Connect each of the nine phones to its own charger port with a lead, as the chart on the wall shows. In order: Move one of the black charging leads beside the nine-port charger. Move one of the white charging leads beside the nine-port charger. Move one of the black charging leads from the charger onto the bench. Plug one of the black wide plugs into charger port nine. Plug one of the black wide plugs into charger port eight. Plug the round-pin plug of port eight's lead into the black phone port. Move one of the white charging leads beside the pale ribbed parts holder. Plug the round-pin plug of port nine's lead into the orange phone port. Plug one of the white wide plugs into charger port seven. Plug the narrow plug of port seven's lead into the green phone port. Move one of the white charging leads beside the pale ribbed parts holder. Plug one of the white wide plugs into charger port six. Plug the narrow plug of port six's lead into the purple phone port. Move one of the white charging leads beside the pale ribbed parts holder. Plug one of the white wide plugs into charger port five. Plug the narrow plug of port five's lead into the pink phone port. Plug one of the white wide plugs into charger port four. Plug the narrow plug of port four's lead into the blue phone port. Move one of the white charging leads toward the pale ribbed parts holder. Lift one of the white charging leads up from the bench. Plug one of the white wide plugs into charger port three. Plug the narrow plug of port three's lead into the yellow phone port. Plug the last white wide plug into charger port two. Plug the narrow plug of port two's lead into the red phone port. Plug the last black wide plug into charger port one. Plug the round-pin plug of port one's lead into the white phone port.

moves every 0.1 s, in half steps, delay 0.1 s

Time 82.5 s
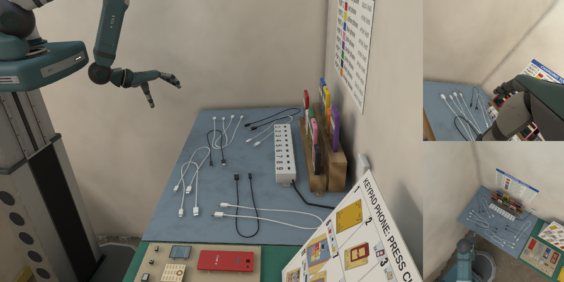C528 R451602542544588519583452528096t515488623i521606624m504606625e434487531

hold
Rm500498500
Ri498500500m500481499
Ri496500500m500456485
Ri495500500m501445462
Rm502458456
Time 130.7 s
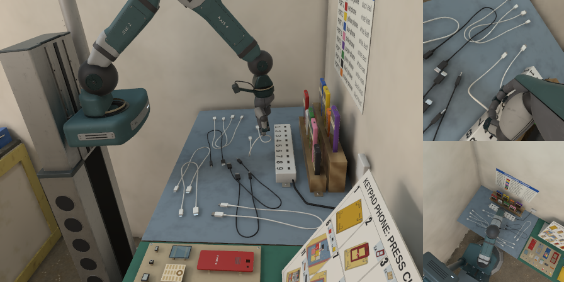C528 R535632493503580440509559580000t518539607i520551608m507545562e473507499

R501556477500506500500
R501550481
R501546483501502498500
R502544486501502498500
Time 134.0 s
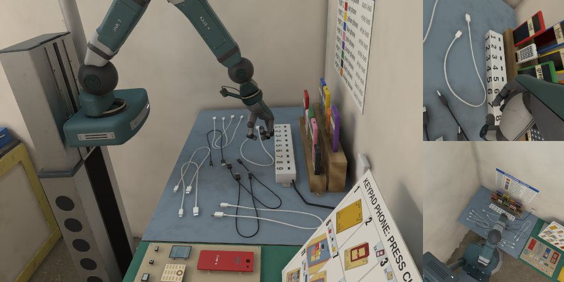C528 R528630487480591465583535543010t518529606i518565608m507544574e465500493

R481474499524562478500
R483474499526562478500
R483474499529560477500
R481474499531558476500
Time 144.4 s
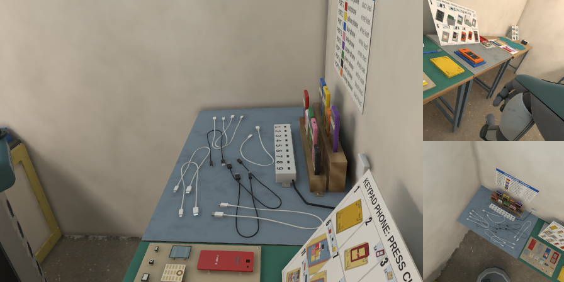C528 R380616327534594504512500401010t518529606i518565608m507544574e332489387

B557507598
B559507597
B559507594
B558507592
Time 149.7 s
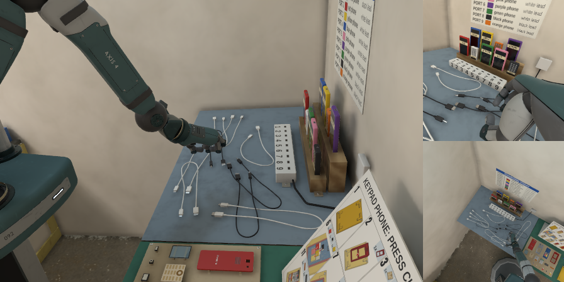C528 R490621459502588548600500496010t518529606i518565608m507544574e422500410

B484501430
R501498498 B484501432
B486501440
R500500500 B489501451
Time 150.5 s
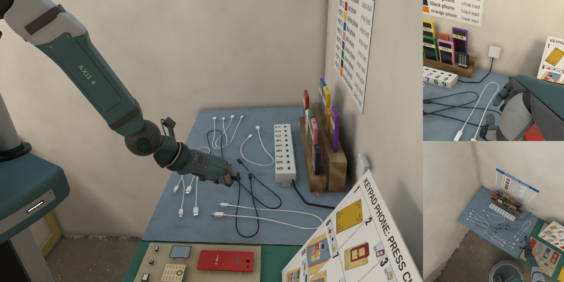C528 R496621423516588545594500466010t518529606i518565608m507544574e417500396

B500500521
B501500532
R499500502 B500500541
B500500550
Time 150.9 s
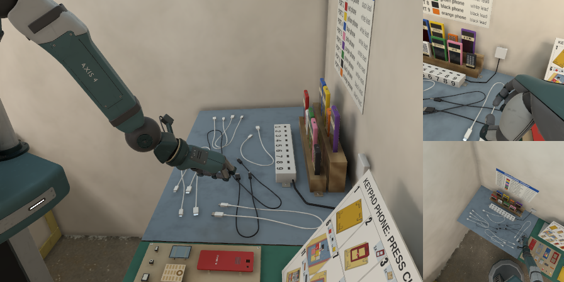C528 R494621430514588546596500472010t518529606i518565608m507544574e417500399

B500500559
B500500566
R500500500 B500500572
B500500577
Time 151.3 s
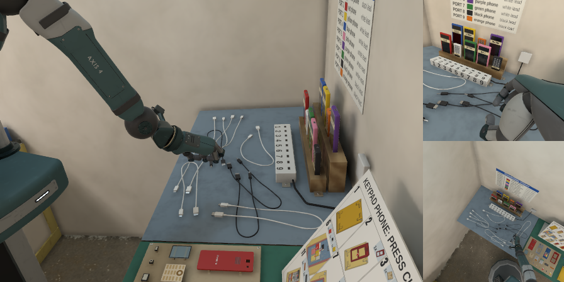C528 R486621453506588548599500488010t518529606i518565608m507544574e415500409

B500500582
R499500502 B499500584
B499500586
B500500586
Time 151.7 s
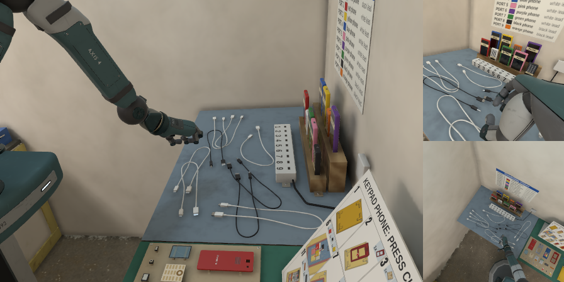C528 R469621482495588548599500511010t518529606i518565608m507544574e410500423

B500500585
B500500581
B499500578
B499500573
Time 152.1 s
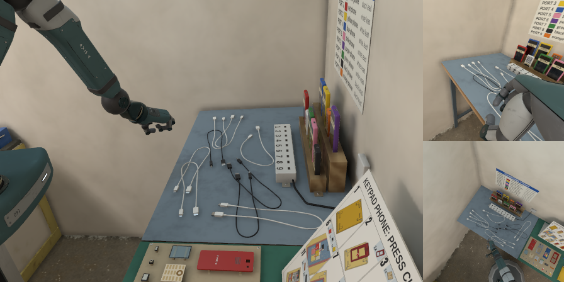C528 R445621507483588545594500534010t518529606i518565608m507544574e401500436

B499500567
R501498498 B500501560
B500501552
B500501543
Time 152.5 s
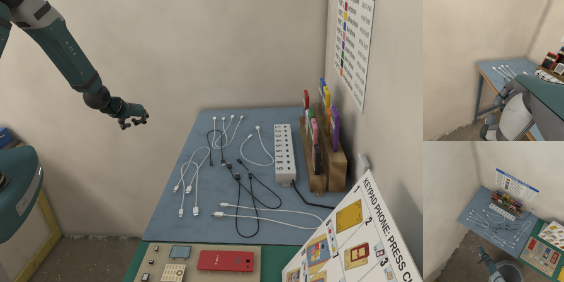C528 R420621522475588541585500552010t518529606i518565608m507544574e391500444

R500500500 B500501534
B500501524
R503500499 B499501513
B500501501
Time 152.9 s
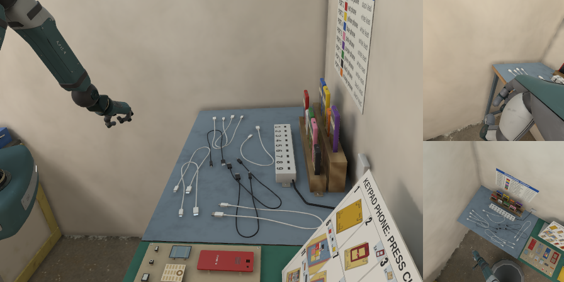C528 R407621529471588538580500560010t518529606i518565608m507544574e386500448

R501500498 B503501488
B506500473
R504502500 B509500456
R503500499 B512500442
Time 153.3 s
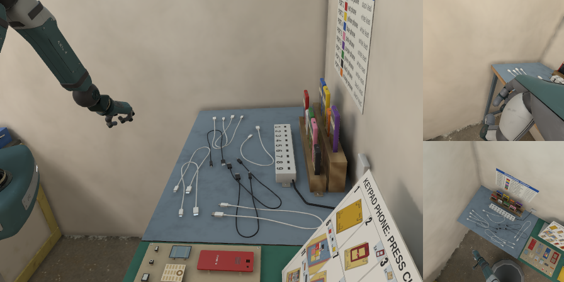C528 R411621528472588539581500559010t518529606i518565608m507544574e388500447

B515500431
R503500499 B517499424
B518499419
B517499419
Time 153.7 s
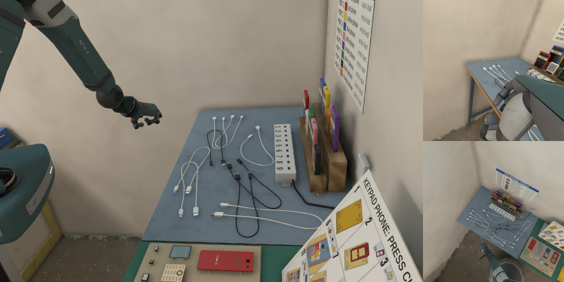C528 R439621517479588543590500544010t518529606i518565608m507544574e403500442

B516499422
B515499429
B514499440
B511500453
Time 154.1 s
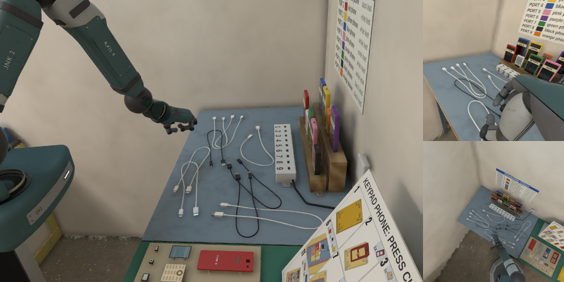C528 R470621498489588546597500524010t518529606i518565608m507544574e418500432

R497498501 B507500468
hold
R497498503
hold
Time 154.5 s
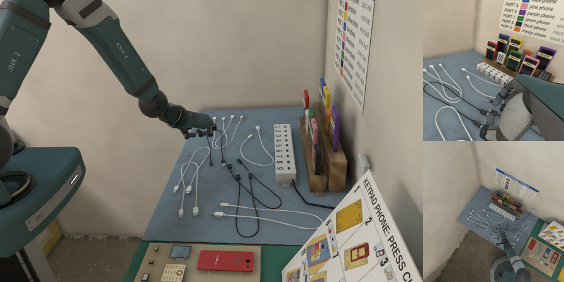C528 R482621487493588547599500514010t518529606i518565608m507544574e424500426

hold
hold
hold
hold
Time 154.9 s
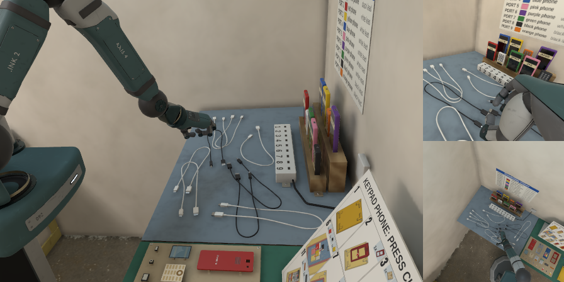C528 R482621488493588547599500514010t518529606i518565608m507544574e424500427

R512516496500502500500
R525534491500504500500
R540552486500506500500
R550562484498508499500
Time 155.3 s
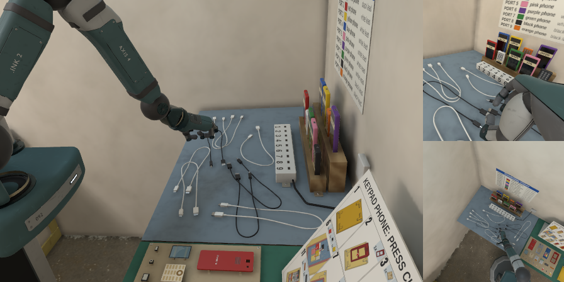C528 R484624487493588547599500513010t518529606i518565608m507544574e427503428

R553568481498508499500
R554568479500508500500
R547558480501508498500
R535544482501506498500
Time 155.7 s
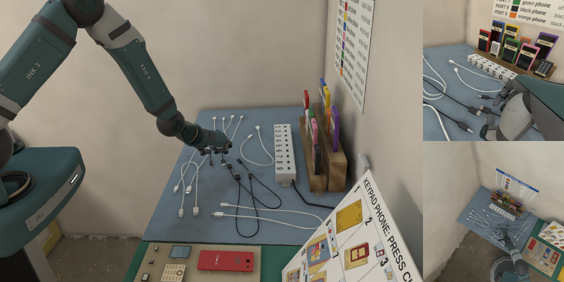C528 R494638484496588547600500508010t518529606i518565608m507544574e438513431

R520524489
hold
R503500497500500500500
hold
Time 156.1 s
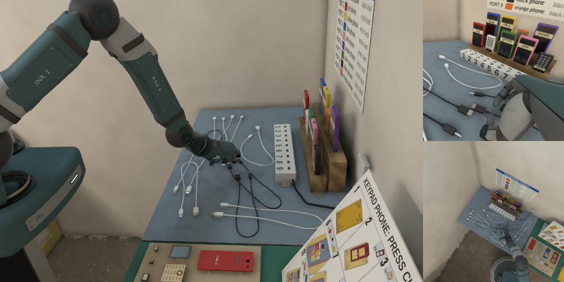C528 R499644482498588547600500505010t518529606i518565608m507544574e442519432

hold
R507510514500498500500t500497500i500503500
R516522528
R519530532500498500500
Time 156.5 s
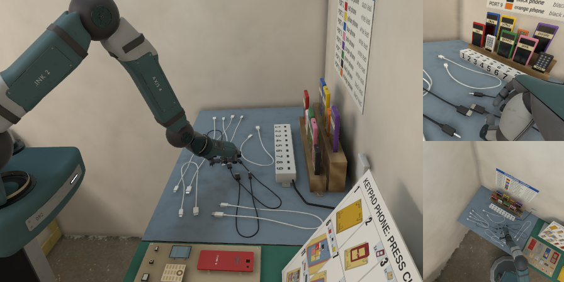C528 R500644483498588547600500505011t518529606i518565608m507544574e443520433

R515528526500498500500
R509522515
R506520507
R503520503
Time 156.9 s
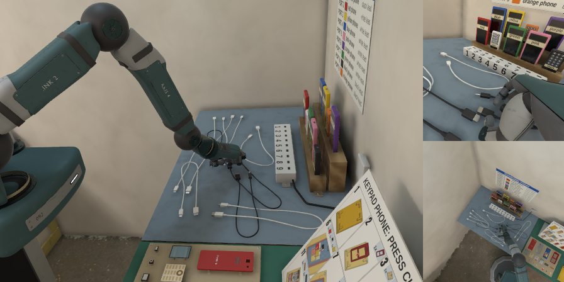C528 R503650488497588547600500507014t518527606i518568608m507544574e445526436

R500520500
R498514499
hold
hold
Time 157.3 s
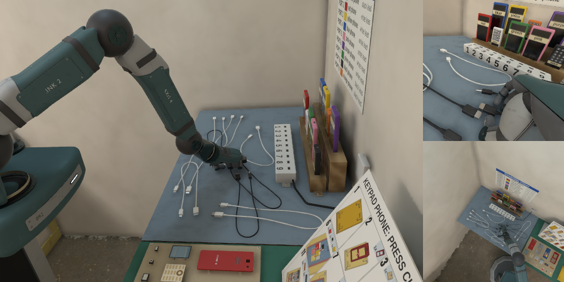C528 R503654488497588547600500507014t518527606i518568608m507544574e446529437

hold
hold
hold
Rt500505500i500495500
hold
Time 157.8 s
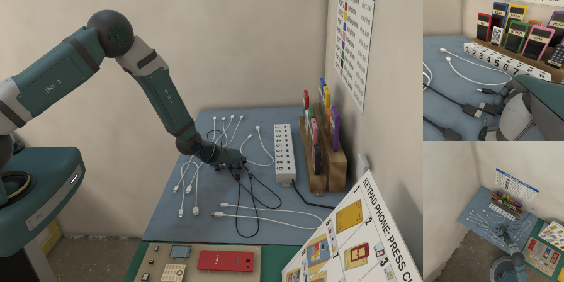C528 R503654488497588547600500507014t518527606i518568608m507544574e446530437

Ri500495500
Ri501495500
Rt500501500i501495500
Rt500497500i501495500
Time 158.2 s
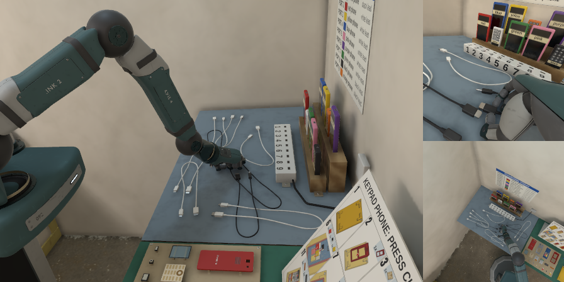C528 R503654488497588547600500507006t518531606i518562608m507544574e446529437

Rt500499499i500499499
Rt500504498i500497498m500500497
Rt501508497i501495496
Ri501494497m500500497
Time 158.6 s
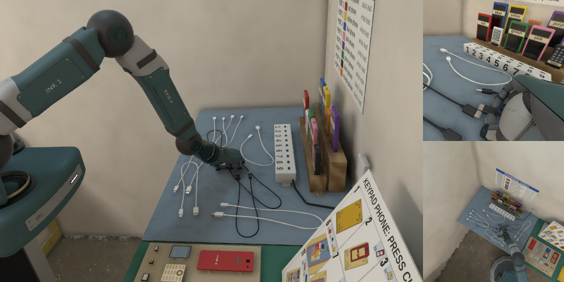C528 R503654488497588547600500507005t518531606i518558607m507544574e446529437

R500494500t501508497i502492496m500500497
R500488500m500500497
R500480500i501491496m500500497
R501476498m500500497
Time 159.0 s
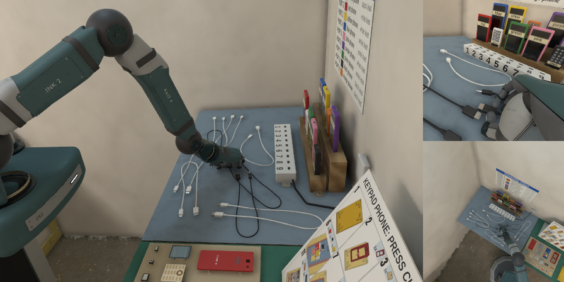C528 R503653489497588547600500507003t518533606i519559608m507544570e446529437

R500468500
R500458500m500500497
R500462500
R498480499t500507496m500500497
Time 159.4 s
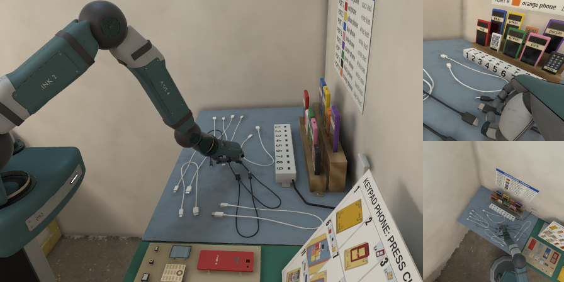C528 R503647488497588547600500507003t518533606i518559608m507544566e444524435

hold
hold
R500500500
R503492497497498497500t500512494i503486492m500501500
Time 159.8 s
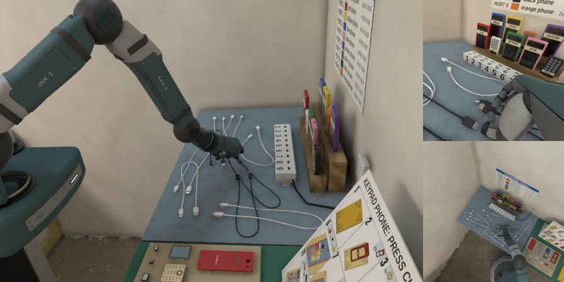C528 R503644488497588547600500507003t518533606i518559608m507544564e443522434

R510480496494492493500t501517490i504482488
R519474491488486487500
R525478486484482481500t501519489i504481487m500500499
R528486484481478477500
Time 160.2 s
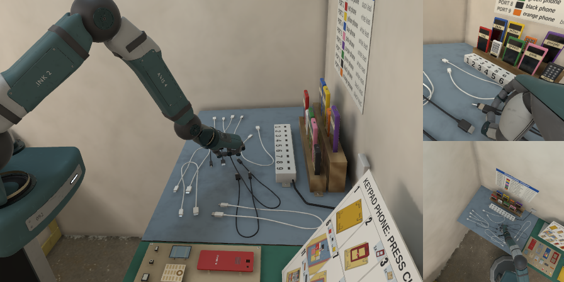C528 R505642488498590544599497510004t518533607i518558608m507545564e442520433

R531490482479478476500
R531490482479478478500
R530490484479478478500
R529490486478478476500
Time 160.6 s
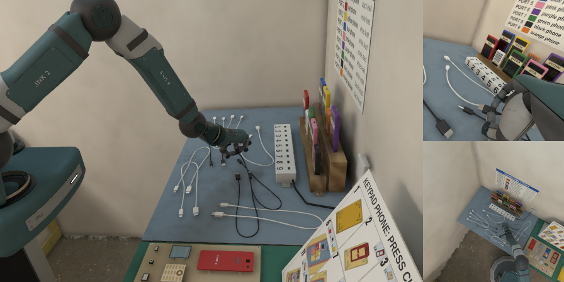C528 R512639483508595530594483529003t518533607i519558608m507545563e443519431

R528490485478478476500
R526490485478478476500
R526488485477480477500
R528490485477480477500
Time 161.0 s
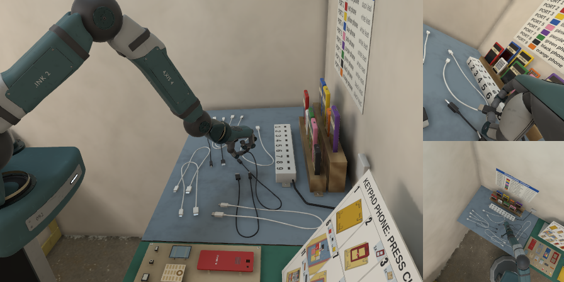C528 R517637480519596519586475545003t518533607i519558608m507545563e444519429

R527490487477480477500
R525492486477480477500
R523490486475480477500
R522490488475480477500
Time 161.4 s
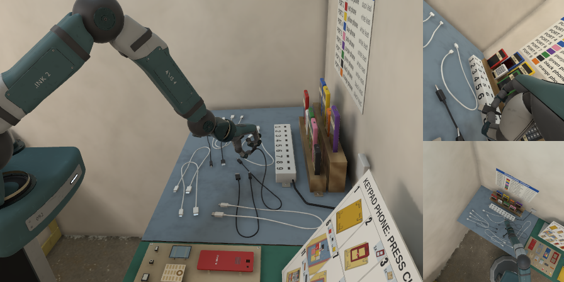C528 R524635477534594505572470563003t518533607i519558608m507545563e445520428

R524490488475480477500
R522492488475482477500
R522492488475482477500
R520492489475482477500
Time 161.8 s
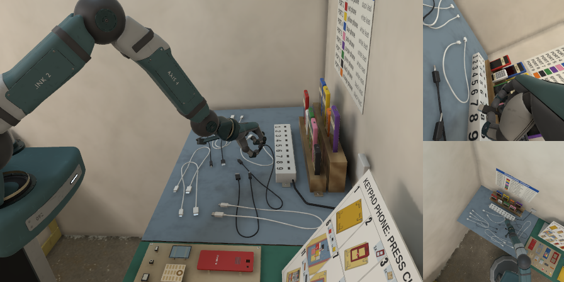C528 R529632474550587494557472577003t518533607i519558608m507545563e446520428

R520494489475482477500
R520496489475484477500
R521496487473484476500
R521496487473484476500
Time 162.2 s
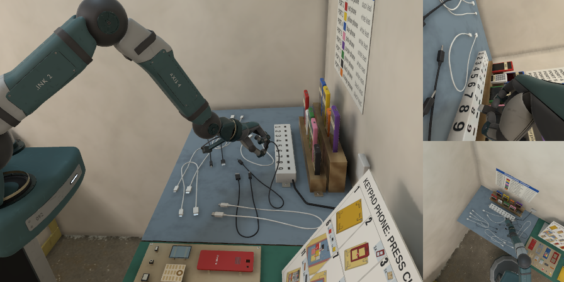C528 R534631472564575487542479588003t518533607i519558608m507545563e447522427

R520494489473484476500
R520496489472486478500
R521498487472486478500
R525502486476488479500
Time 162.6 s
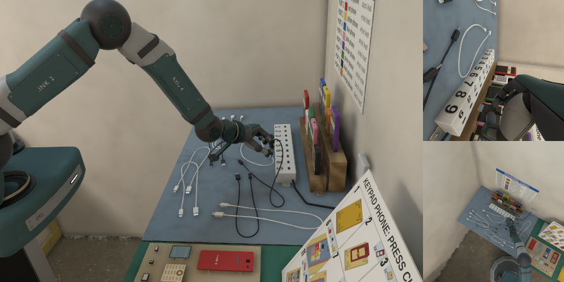C528 R539629469578560482529491595003t518533607i519558608m507545563e449523427

R535510488479492483500
R539518490486496488500
R536524491493500495500
R525524493
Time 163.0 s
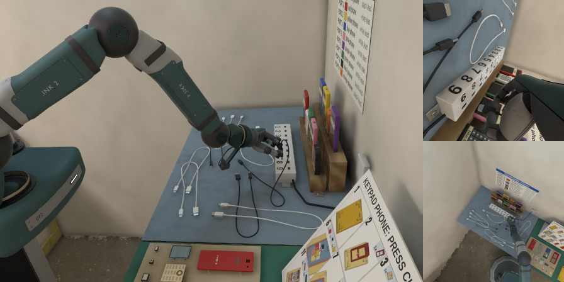C528 R545630467585548479523502597003t518533607i519558608m507545563e452529427

R514524497500502500500
R504522500
hold
hold
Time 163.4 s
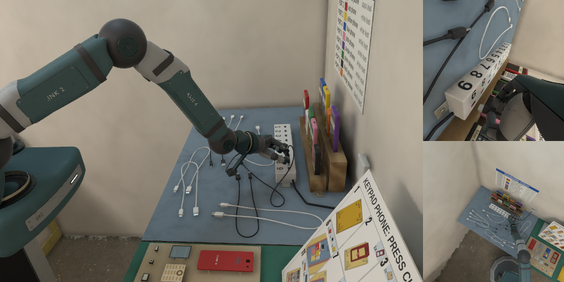C528 R549636466585547478524503597003t518533607i519558608m507545563e455534427

hold
R500500500
hold
R500504500505502498500
R498508499509502495500
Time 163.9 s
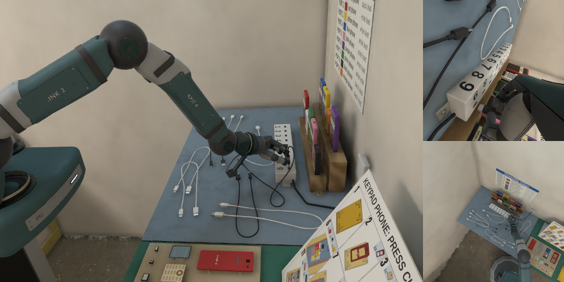C528 R549636466585547478524503597003t518533607i519558608m507545563e455534427

R499510497508502497500
R499510497
R499510497503500499500
R498510499501500498500
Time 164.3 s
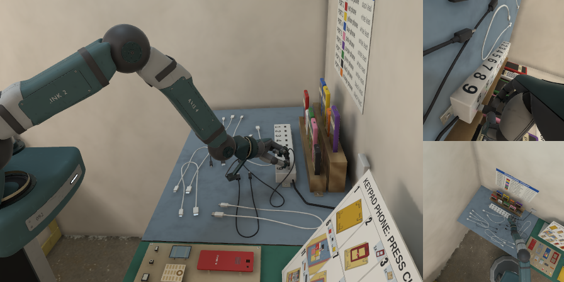C528 R549638465586546479525498597003t518533607i519558608m507545563e456536427

R500508500
hold
hold
R499508497
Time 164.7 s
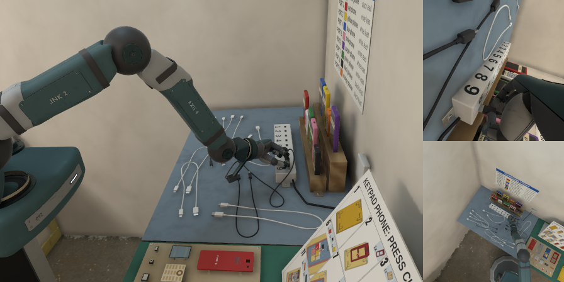C528 R549639466587545479525497597003t517533606i519559608m507545563e456537427

R499510497
R501514498
R501514498
R500516496t504518490
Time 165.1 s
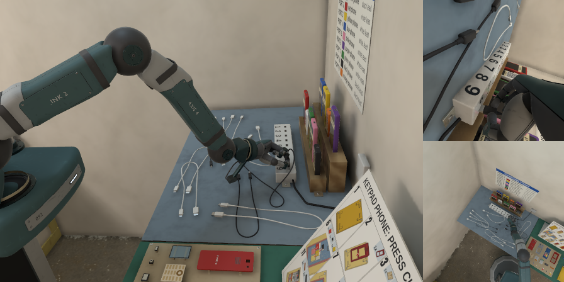C528 R549639466587545479525497597003t515534606i519559608m507545563e456538428

R500516496
R500514496503502503500
R500512496507504505500
R500512494507504503500
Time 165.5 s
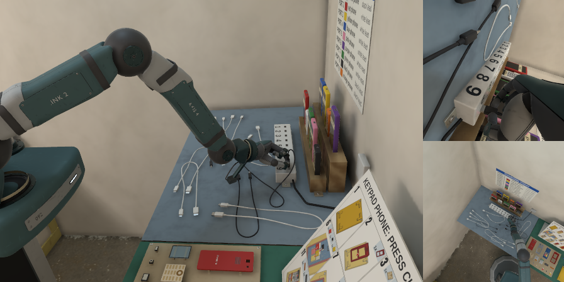C528 R549639466586546479526496597003t515534606i519559608m507545563e457538428

R500512494507504503500
hold
hold
hold
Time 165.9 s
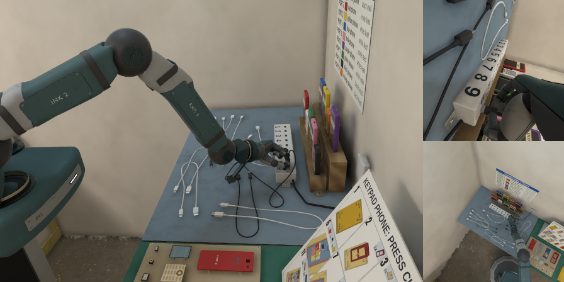C528 R549639465585548479528492596003t515534606i519559608m507545563e457538427

hold
R498514495
Rt507518490
R498516495494498504500
R500516496490498504500
R498518495494498498500
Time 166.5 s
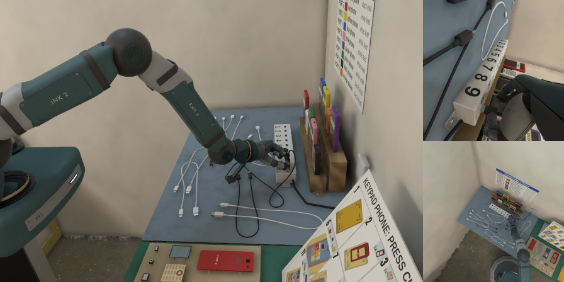C528 R549639465585548479528492596003t515534606i519559608m507545563e457538427

R496518494502500490500
R497518492511504494500
R499516491513506505500t504519489i504481487
R503514493507506514500
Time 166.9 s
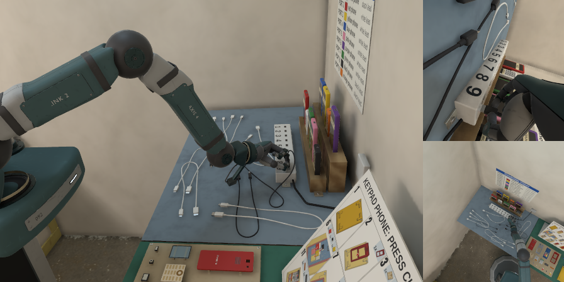C528 R549640465587545480527490596003t516534606i519559609m507545563e457540427

R504512495498502516500
R501512498492498508500
R497512497493496497500
R497512497496498494500
